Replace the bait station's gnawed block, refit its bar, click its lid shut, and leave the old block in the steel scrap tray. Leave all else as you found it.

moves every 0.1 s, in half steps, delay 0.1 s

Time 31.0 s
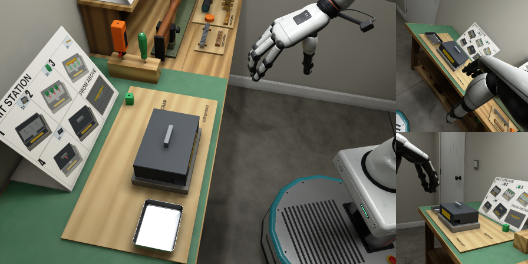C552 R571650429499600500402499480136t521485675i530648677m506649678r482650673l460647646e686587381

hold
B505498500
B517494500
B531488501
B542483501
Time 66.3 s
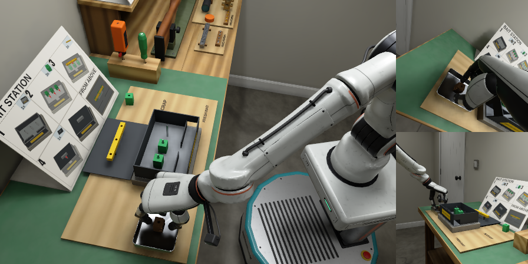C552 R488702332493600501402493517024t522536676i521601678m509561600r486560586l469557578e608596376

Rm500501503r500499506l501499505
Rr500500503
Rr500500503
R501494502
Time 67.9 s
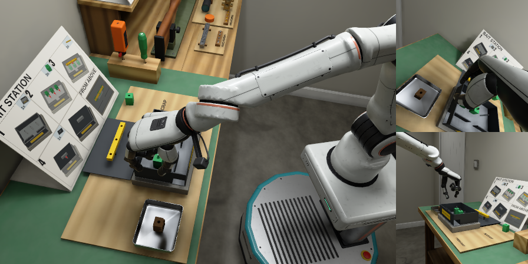C552 R479677362494600501401493512020t522538676i522596678m509562605r486557594l470555584e614591388

R472496604501496502500t500502500i500498500r500500499
R471498603500496500500t500507499i500493499m500500497r500501497l500501497
R472498604500496500500t500499500i499500500m499500501r500500501l500500501
R473498602501496502500r500500501
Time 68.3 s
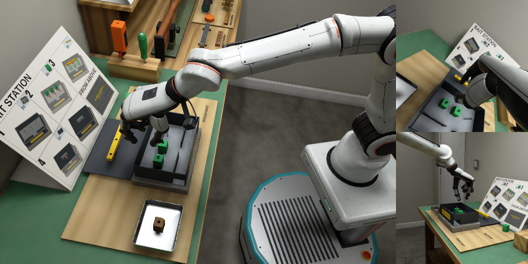C552 R472676384494600500401494508015t522541676i522593678m509562604r486557593l470556583e610592393

R473498602501496502500
R471498601501496502500i500501500
R469498603501496502500
R471498603501496502500
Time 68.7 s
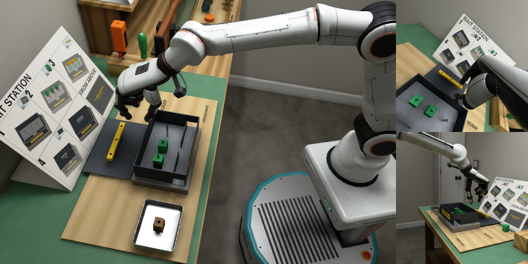C552 R465676406494600500400494504019t521538676i521595678m509562606r486557594l470555585e603595400

R473500602501496502500
R473504602501494502500
R471512601
R473524596499496503500i501500500
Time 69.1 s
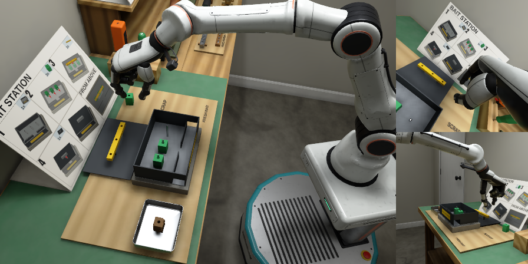C552 R458677429494600500400494500019t521538676i522595678m509562606r486557594l470555585e595602408

R476540586501496502500m499500500
R480552572501498502500
R489552542
R497542516501500502500
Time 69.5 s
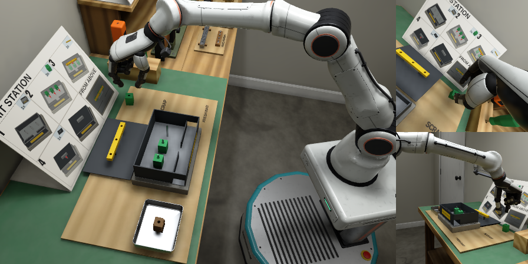C552 R453684446494600500400494497019t521538676i523595678m508562606r486557594l470555585e585612418

R501522502
R502506499
hold
hold
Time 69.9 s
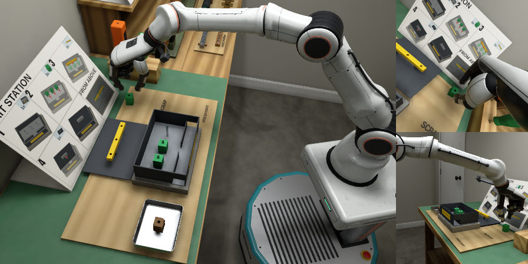C552 R451692450493600500400493497019t521538676i523595678m508562606r486557594l470555585e584614419

hold
hold
R503498497m499500500
R503498495
hold
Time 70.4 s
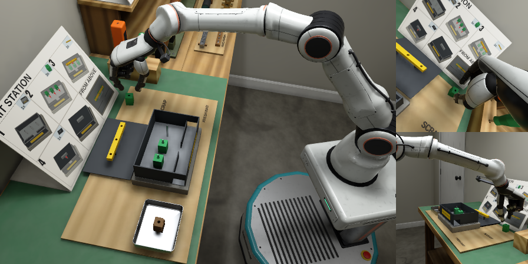C552 R452692450493600500400493497019t521538676i523595678m507562606r486557594l470555585e584613419

Ri500501500m499500500
hold
Ri501501500m499500500
R502504499m499500499
R503518501500498500500i501500500
R503532501m499499500
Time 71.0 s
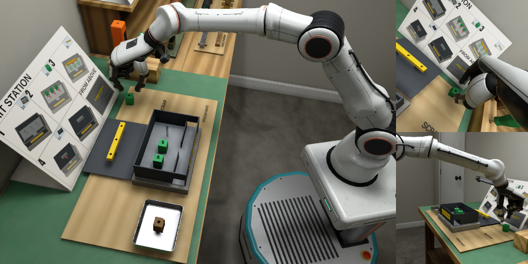C552 R452692450493600500400493497019t521538676i524595678m506562606r486557594l470555585e584613419

R501536502
R502532499m499500500
R502526499
R504520499m499500500
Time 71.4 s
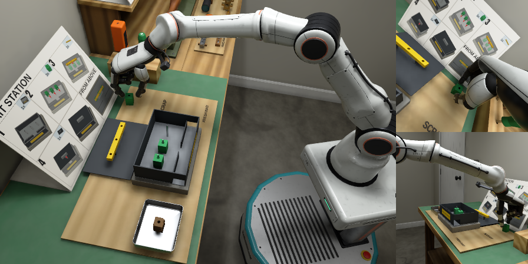C552 R451700450494600500400494496019t521538676i526595678m505562606r486557594l470555585e582615420

Rm499500500
R502500499
Ri500501500m498500500
hold
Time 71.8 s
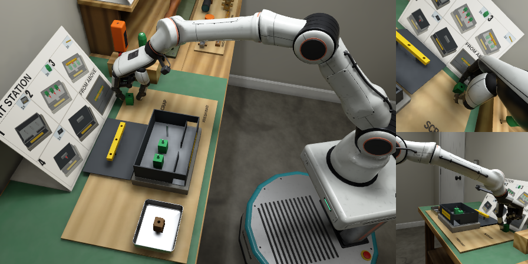C552 R451703450493600500400493496019t521538676i526595678m505562606r486557594l470555585e582616420

Rt500504500i501500500m499500500
Rt500505500i500499500m499500500
Ri500499500
Rt500504500m499500500
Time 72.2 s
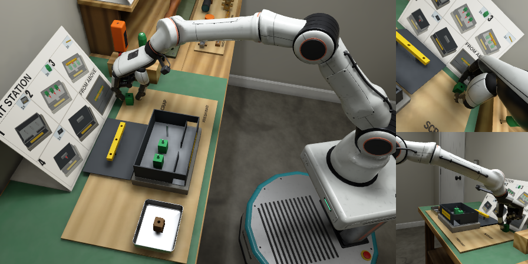C552 R451703450493600500400493496016t521541676i528595678m504562606r486557594l470555585e582616420

Rt500503500m499500500
Rt500503500i501500500
Rt500503500m498500500
Rt500503500
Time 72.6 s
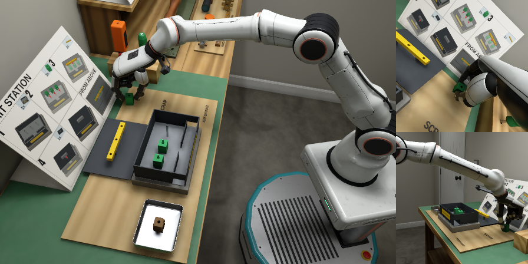C552 R451703450493600500400493496011t522545676i528594678m503562605r486557594l470555585e582616420

Rt500503500
Rt500503500i500505500
Rt500503500i498505500m501500500
Rt500504500i497505500m502500500
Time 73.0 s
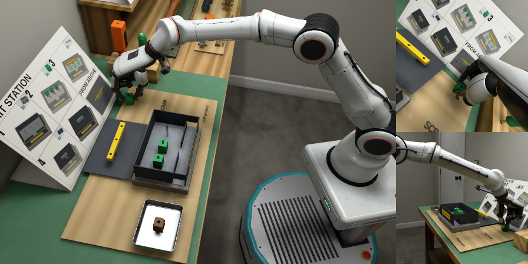C552 R451703450493600500400493496009t522549677i530596678m502561605r486557594l470555585e582616420

Ri496505500m503500500
Rt499504500i496504500
Ri497503500m502501501
Rt500503500i498502500
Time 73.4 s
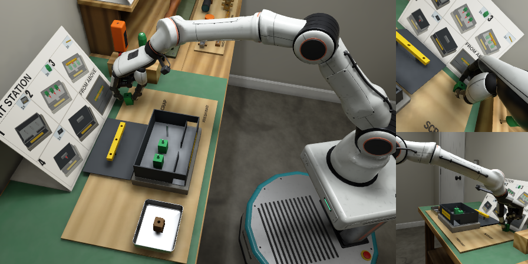C552 R451703450493600500400493496008t522553677i526603678m505561605r486557594l470555585e582616420

Rt500503500i498502500m502501500
Rt500503500m501500500
Rt500503500i499501500
Rt500500499i499499499l501500499
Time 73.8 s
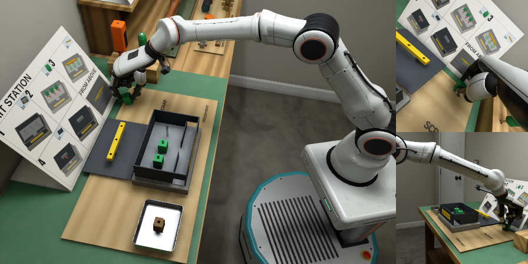C552 R451703450493600500400493496007t521556677i523606678m507562605r486557594l470555585e582616420

Rt501504498i500494499m501500498r500500498l501500498
Rt501509497i500489499m501500495r500500496l501500496
Rt501510497i501489499r500500496
Ri500491499m501500495r500500496l501501496
